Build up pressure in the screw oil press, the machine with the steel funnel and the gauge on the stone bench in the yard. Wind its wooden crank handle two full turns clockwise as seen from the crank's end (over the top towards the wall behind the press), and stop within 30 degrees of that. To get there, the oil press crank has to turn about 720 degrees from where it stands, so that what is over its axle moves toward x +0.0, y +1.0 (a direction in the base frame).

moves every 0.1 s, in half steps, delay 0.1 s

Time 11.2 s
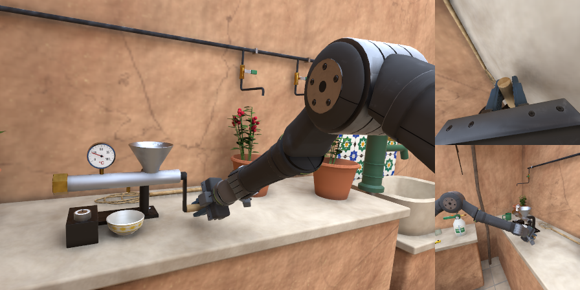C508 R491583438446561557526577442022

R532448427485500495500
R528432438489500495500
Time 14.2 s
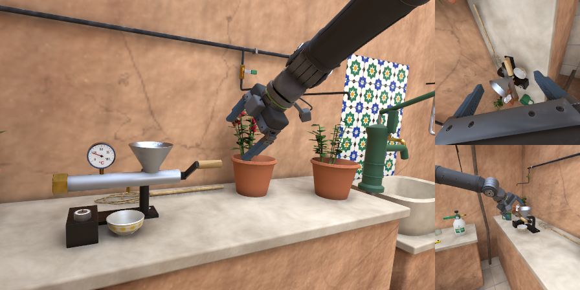C508 R515522406449569551530570435110

R500500502
hold
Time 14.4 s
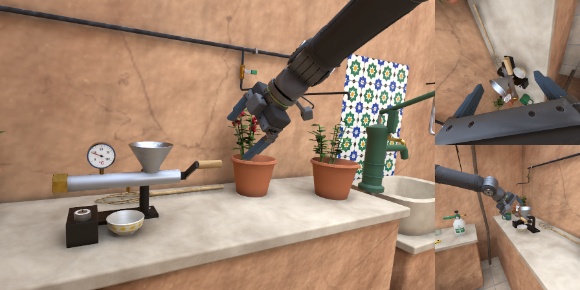C508 R515522406449569551530570435110

R500500500
hold
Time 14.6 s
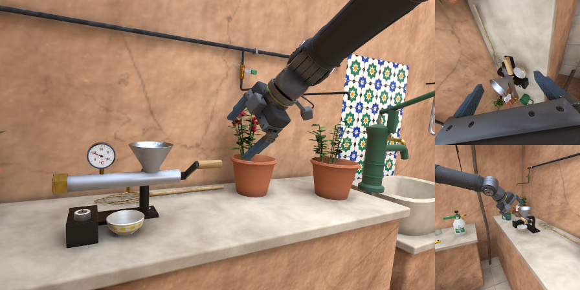C508 R515522406449569551530570435110

hold
hold
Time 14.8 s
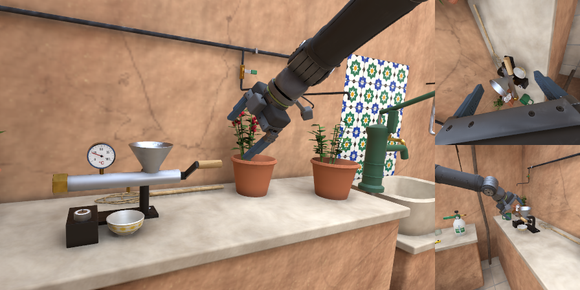C508 R515522406449569551530570435110

hold
hold
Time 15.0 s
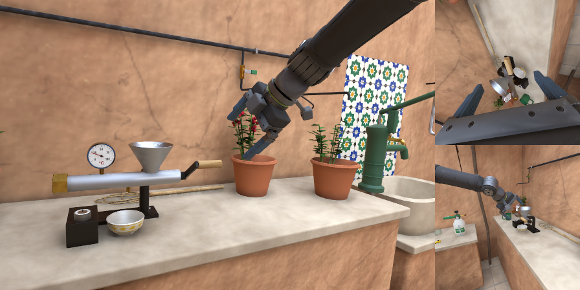C508 R515522406449569551530570435110

hold
hold
